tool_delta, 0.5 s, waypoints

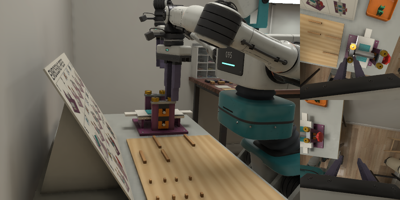R 50 129 1331, 0 100 0, -19 0 98, 60. L 75 198 977, 0 100 0, -53 0 85, 24. Base. Camera 1122, 0 21 98, 100 -2 0

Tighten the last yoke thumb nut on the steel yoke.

R500500500500500500500 L500501500500500609476 B500500500
